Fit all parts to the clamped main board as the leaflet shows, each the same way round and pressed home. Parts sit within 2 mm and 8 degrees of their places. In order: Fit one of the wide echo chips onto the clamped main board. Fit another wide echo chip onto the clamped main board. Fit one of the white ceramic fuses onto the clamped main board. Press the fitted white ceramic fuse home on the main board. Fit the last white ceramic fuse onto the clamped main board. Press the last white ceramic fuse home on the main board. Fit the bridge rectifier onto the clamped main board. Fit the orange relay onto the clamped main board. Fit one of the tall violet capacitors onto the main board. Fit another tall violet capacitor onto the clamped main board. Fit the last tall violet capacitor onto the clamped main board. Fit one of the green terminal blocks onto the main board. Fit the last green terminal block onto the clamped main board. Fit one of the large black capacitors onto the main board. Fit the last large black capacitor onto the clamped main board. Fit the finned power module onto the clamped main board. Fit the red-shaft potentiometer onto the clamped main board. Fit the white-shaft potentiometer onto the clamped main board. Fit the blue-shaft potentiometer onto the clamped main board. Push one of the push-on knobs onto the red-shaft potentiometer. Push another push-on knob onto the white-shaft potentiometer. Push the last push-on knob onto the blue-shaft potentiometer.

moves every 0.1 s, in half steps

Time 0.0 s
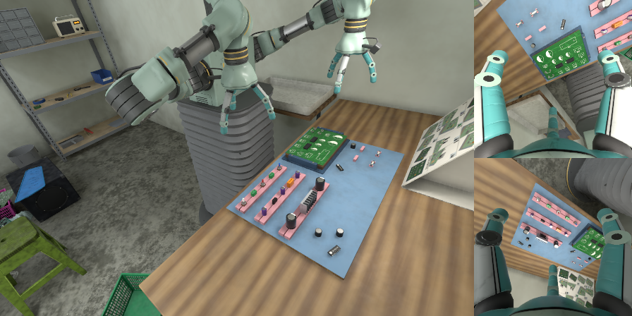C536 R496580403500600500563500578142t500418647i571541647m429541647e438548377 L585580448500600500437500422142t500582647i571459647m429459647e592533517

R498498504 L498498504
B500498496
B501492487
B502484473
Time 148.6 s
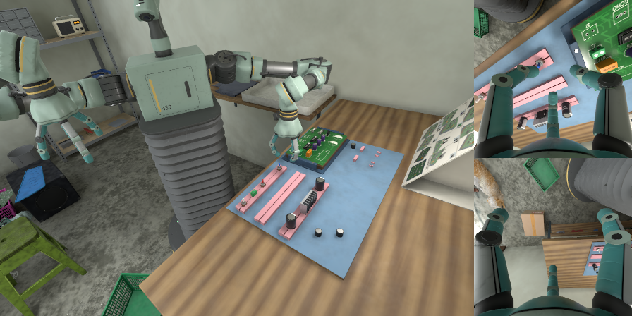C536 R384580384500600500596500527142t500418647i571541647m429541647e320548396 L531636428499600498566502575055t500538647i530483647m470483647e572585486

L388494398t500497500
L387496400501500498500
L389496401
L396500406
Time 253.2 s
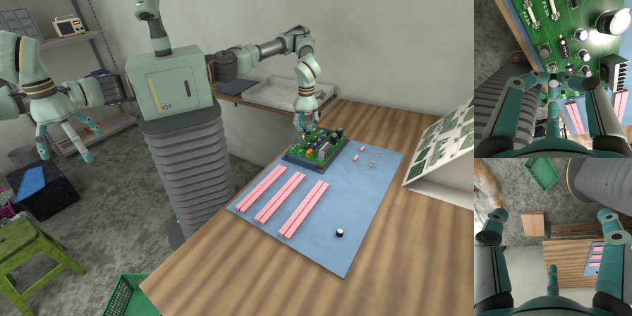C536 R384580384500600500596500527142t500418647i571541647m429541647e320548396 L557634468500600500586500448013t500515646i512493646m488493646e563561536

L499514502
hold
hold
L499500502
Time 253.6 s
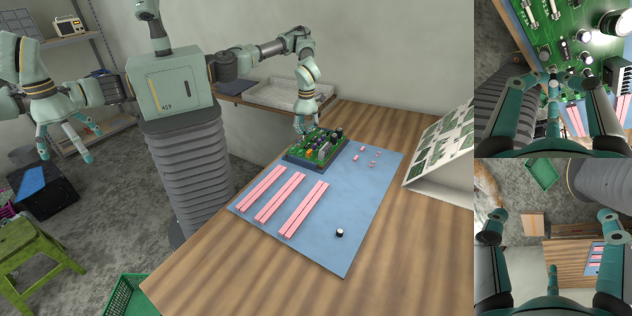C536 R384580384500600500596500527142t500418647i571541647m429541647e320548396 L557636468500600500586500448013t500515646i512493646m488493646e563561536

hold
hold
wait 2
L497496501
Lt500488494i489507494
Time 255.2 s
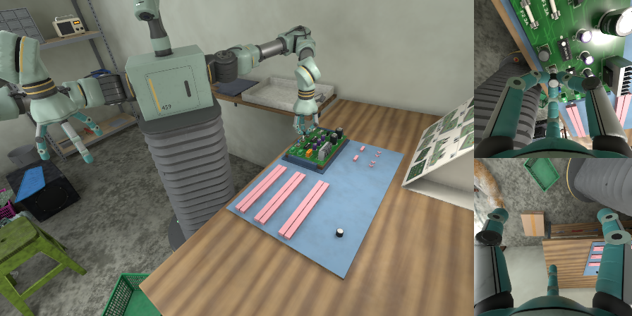C536 R384580384500600500596500527142t500418647i571541647m429541647e320548396 L557636467500600500586500448013t500515646i513493646m488493646e563561536

L495504502495500502500
L495506502
hold
L497504501
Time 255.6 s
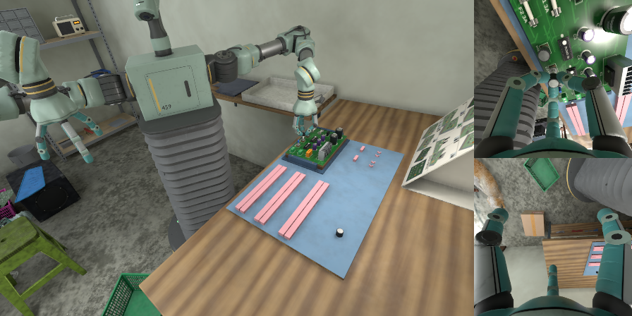C536 R384580384500600500596500527142t500418647i571541647m429541647e320548396 L556637467499600498586500448013t500515646i513493646m488493646e562561537

L499506502
L499506502
L499506502
hold
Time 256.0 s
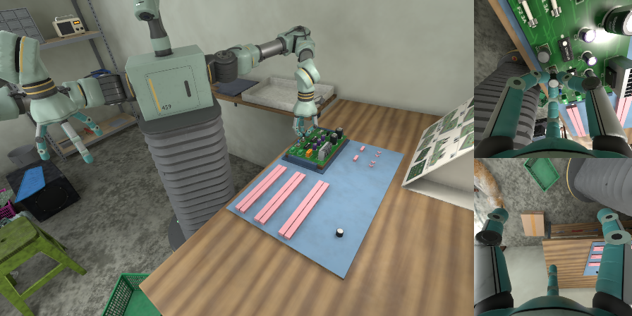C536 R384580384500600500596500527142t500418647i571541647m429541647e320548396 L556639467499600498586500448013t500515646i513493646m488493646e562561537

hold
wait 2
L497504501
L497510501
L497518501
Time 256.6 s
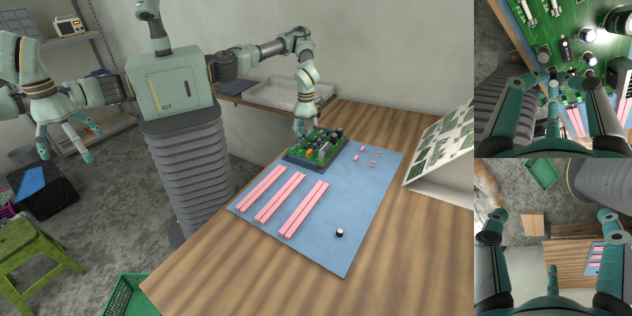C536 R384580384500600500596500527142t500418647i571541647m429541647e320548396 L556640467499600498586500448013t500515646i513493646m488493646e563561536

L499520502
L499518502
L499518502t500487493i487507493m513511492
Lt500486492i486508492m515512490
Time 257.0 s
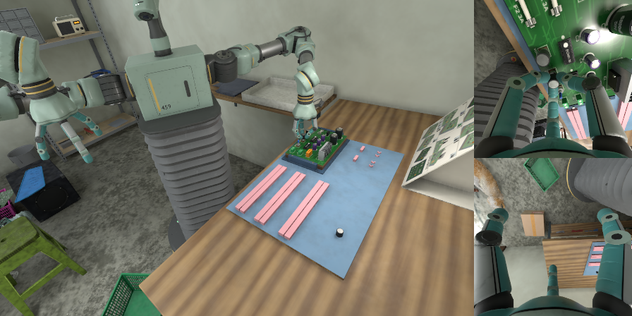C536 R383580384500600500596500527142t500418647i571541647m429541647e320548396 L556642467499600497586499449012t500515646i512493645m488493646e563562536

Lt500484492i484509491m517513489
Li482510489m520511487
hold
hold
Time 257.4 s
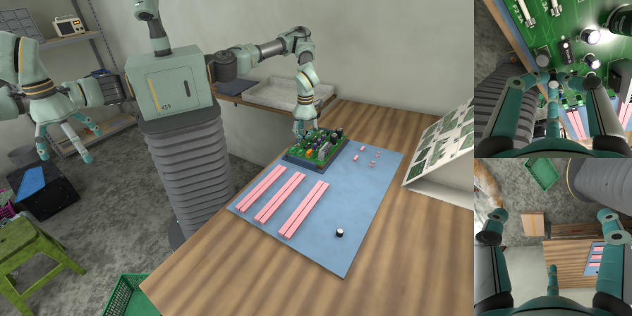C536 R383580384500600500596500527142t500418647i571541647m429541647e320548396 L556642467499600497586499449012t500515646i512493645m489493646e563562536

L499508502t500492497i491505496m510506495
L499502502t500501500i499500500m500501500
L499498502t500501500i501499500m498500500
L499496502t500503500i502499500m498499500
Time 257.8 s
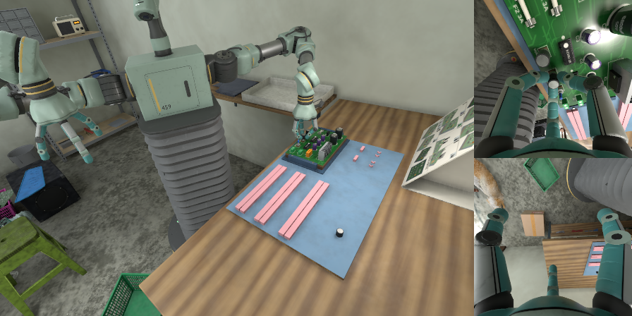C536 R384580384500600500596500527142t500418647i571541647m429541647e320548396 L556642467499600498586500449016t500517646i514492645m487492646e563562536

Lt500503500i503499500m497499500
L497492501t500505500i505498500m494497500
L497482503i505497500m494497500
L498472499i503498501
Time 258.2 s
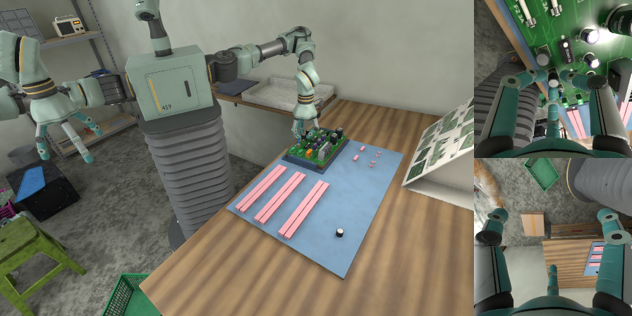C536 R384580384500600500596500527142t500418647i571541647m429541647e320548396 L556641467499600498586500448027t500522646i519490645m481489646e563561536

L499454487t500502500
L499444465i501499501
L499448424t500501501
L499462385
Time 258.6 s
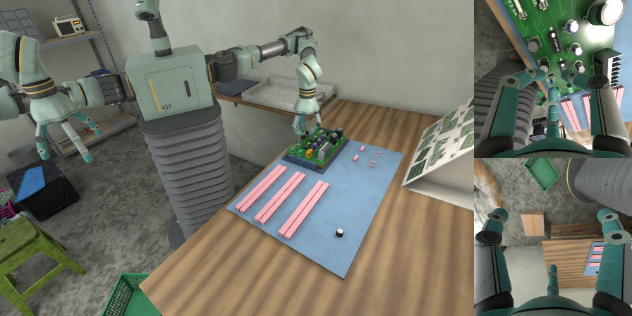C536 R384580384500600500596500527142t500418647i571541647m429541647e320548396 L556633460499600498586500448030t500523647i520489646m480489646e565562533

L500478357503500499500
L499488344
L498494340
L497496339
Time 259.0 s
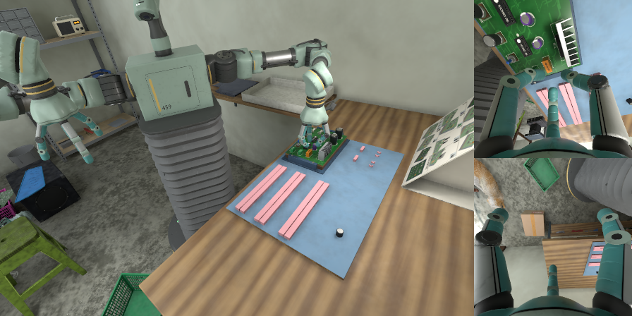C536 R384580384500600500596500527142t500418647i571541647m429541647e320548396 L557631435499600499586500448030t500523647i520489647m480489646e572570508

L498496340e505536329
L498496340
L498496340
L498496340501500498500
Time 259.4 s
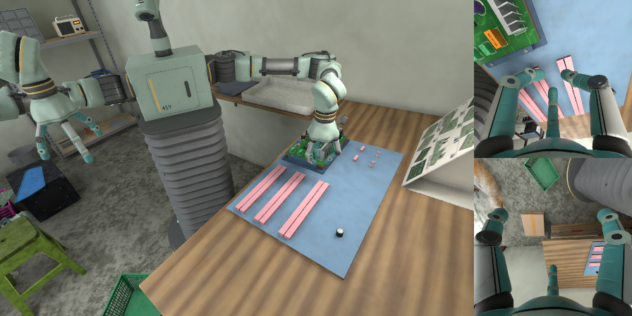C536 R384580384500600500596500527142t500418647i571541647m429541647e320548396 L557631408499600499586501449030t500523647i520489647m480489646e572576481

L498498340
L498496340
L498498340
L500500342
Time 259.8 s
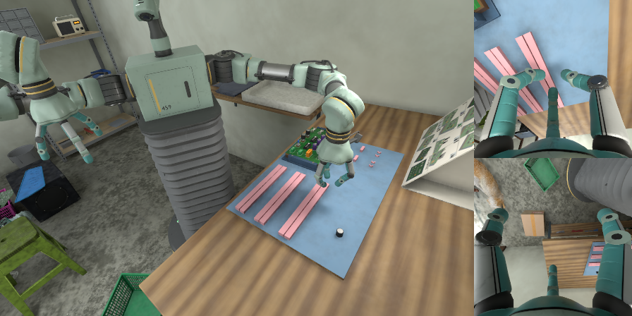C536 R384580384500600500596500527142t500418647i571541647m429541647e320548396 L557631381499600500586501449030t500523647i520489647m480489646e564576455

L501508356499500497500
L501514371
L500532394
L501548414
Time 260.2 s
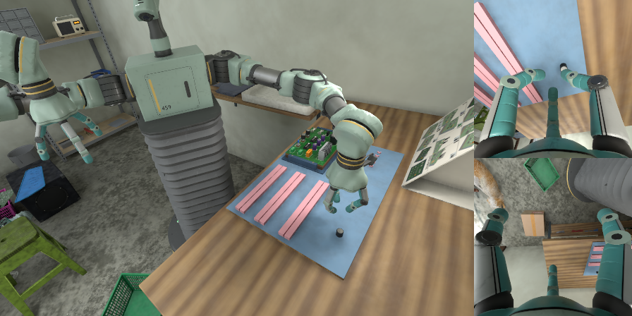C536 R384580384500600500596500527142t500418647i571541647m429541647e320548396 L556634360499600501586501449030t500523647i520489647m480489646e549575432

L501560444
L501564472
L500554494
L501538503
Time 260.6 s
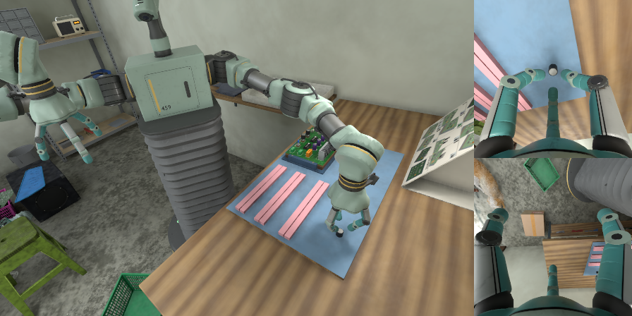C536 R383580384500600500596500527142t500418647i571541647m429541647e320548396 L557644354500600501586501449030t500523647i520489647m480489646e538579422

L500522504
hold
hold
hold
hold
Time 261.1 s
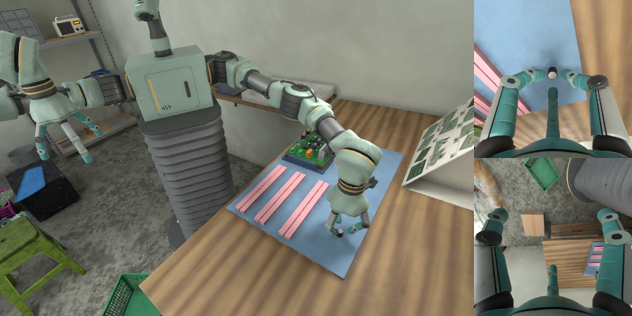C536 R384580384500600500596500527142t500418647i571541647m429541647e320548396 L557647354500600500586500449030t500523647i520489647m480489646e537581422

L500498506
hold
hold
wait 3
L499496508
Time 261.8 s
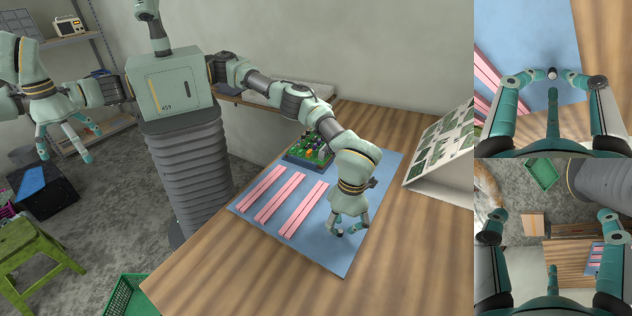C536 R384580384500600500596500527142t500418647i571541647m429541647e320548396 L557647354500600500586500449030t500523647i520489647m480489646e538581422

hold
hold
hold
hold
L498504506
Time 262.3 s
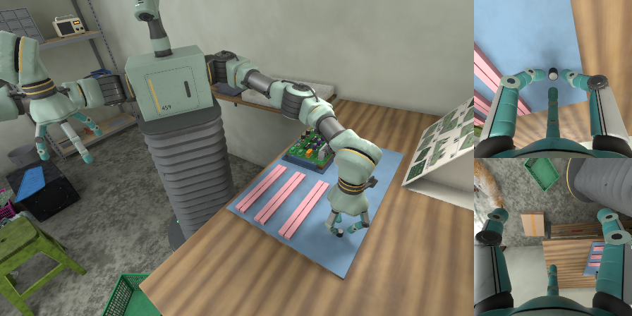C536 R384580384500600500596500527142t500418647i571541647m429541647e320548396 L557647354500600500586500449030t500523647i520489647m480489646e538581423

L496512505
L496522505
L496526505
L498524506
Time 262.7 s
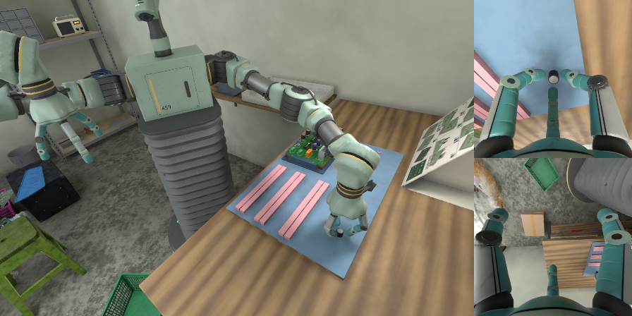C536 R384580384500600500596500527142t500418647i571541647m429541647e320548396 L557650354500600500586500449030t500523647i520489647m480489646e538583422

L498518506
hold
L498502504
hold
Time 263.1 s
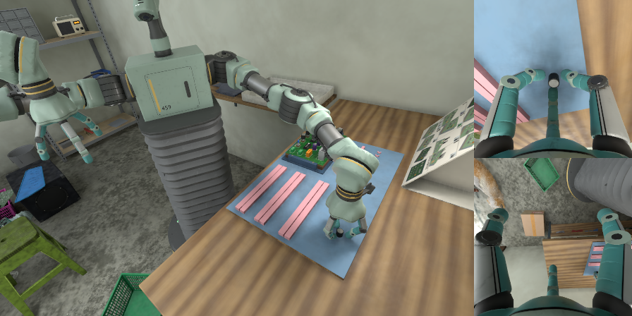C536 R384580384500600500596500527142t500418647i571541647m429541647e320548396 L557652354500600500586500449030t500523647i520489647m480489646e537584422

hold
hold
Lt500495500i497502500m503501501
Lt500494500i496502500m503502501
Lt500494500i496502500m504502500
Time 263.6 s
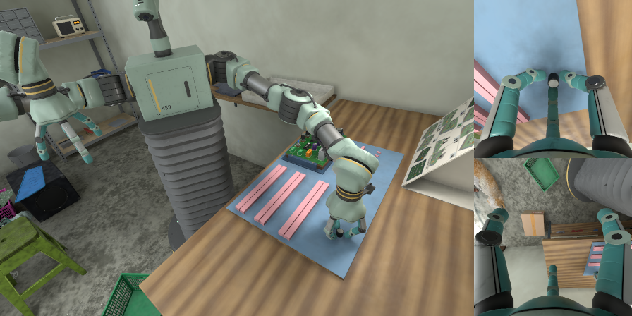C536 R384580384500600500596500527142t500418647i571541647m429541647e320548396 L557653354500600500586500449025t500519647i518490647m482489647e537584422

Lt500494500i496503500m505503500
Lt500494500i496503500m505503500
Lt500494500i496503500m505503500
Lt500498499i499501499m502501499
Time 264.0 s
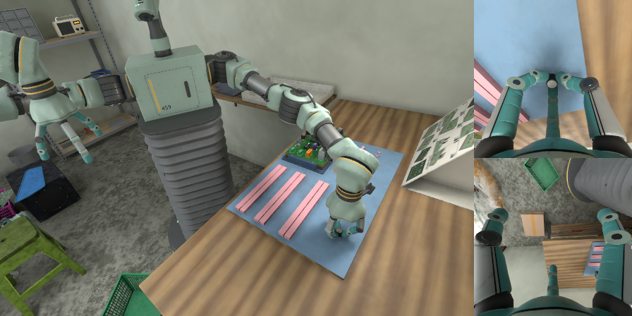C536 R384580384500600500596500527142t500418647i571541647m429541647e320548396 L557652354500600500586500449015t500513648i514492647m486492648e537584422

Lt500493496i491505495m509506495
Lt500487492i484509490m517510489
Lt500483491i480511487m521513486
L500496506t500485491
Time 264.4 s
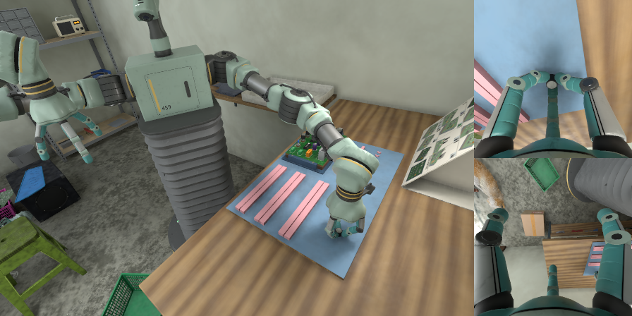C536 R384580384500600500596500527142t500418647i571541647m429541647e320548396 L557653354500600500586500449012t500512646i513493646m487492647e537584422

L500486506t500485492
L500474506i481510489
L499448508
L498424514
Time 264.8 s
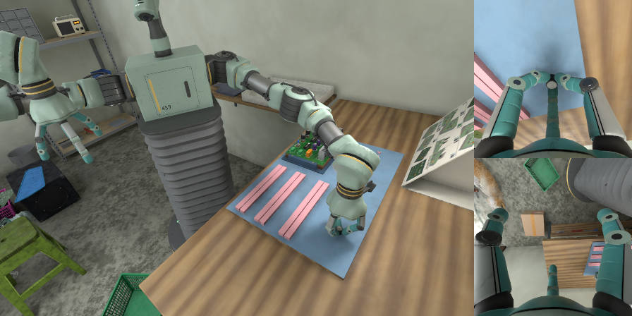C536 R384580384500600500596500527142t500418647i571541647m429541647e320548396 L557649354500600500586500449012t500512646i513493646m487492647e538583423

L496404535
L494394558i481508489
L492408588i481505489
L490428608
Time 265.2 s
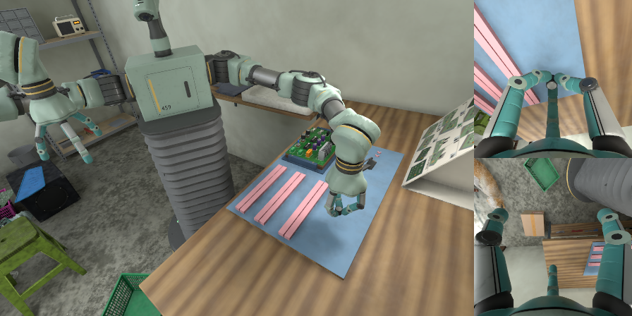C536 R384580384500600500596500527142t500418647i571541647m429541647e320548396 L556634361501600499586499449011t500511646i513496645m486491647e550575433

L491452628i480503490
L489472644e578506622
L489486655e570508630
L486496661e561510637
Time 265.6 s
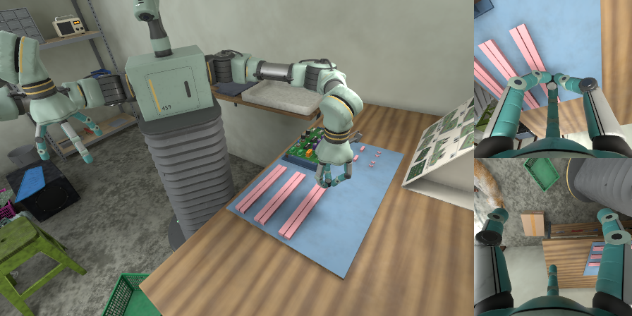C536 R384580384500600500596500527142t500418647i571541647m429541647e320548396 L555628383501600499586499449011t500510646i512495645m485491647e564574453

L487496663e550504637
L487498665
L487498665t500488493i481503490m522514485
L486498663
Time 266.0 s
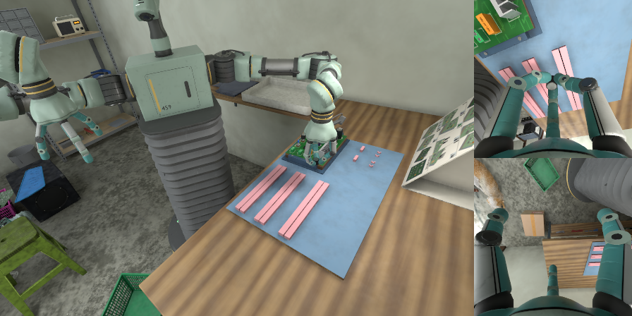C536 R384580384500600500596500527142t500418647i571541647m429541647e320548396 L553628409501600499586499449011t500510645i511495645m485491647e572574478

L486498663
L486498661
L487500659
L487500653t499489494i482504491m525512484
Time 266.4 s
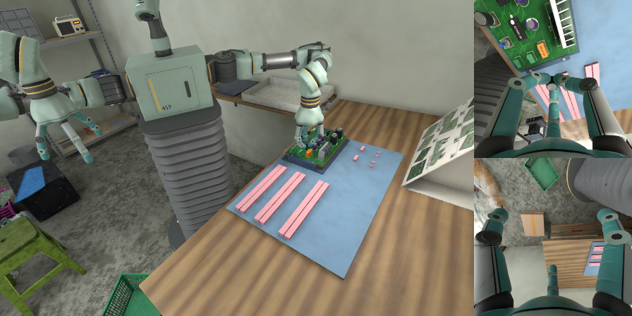C536 R384580384500600500596500527142t500418647i571541647m429541647e320548396 L551628436500600499586499449011t500509645i510493645m483493647e573571503

L486502639
L490508621
L490520593
L494534558t499489494i483505491m526511484
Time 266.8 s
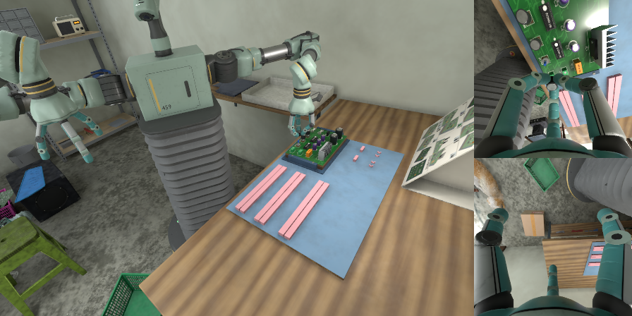C536 R384580384500600500596500527142t500418647i571541647m429541647e320548396 L550629456500600500586500449011t500509645i510492645m483493647e568565524

L495540528502500501500t499490495m527511484
L498534510t499490495e502512501
L499522502t499490495e502510494
L500510500t499490495
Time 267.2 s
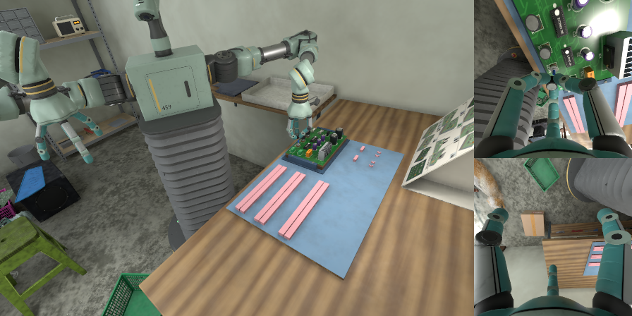C536 R384580384500600500596500527142t500418647i571541647m429541647e320548396 L549635459500600500586500449011t500509645i510493645m484492647e567565527

L499504502t499490495m527511483
Lt498490495
Lt498490495
Lt498491495
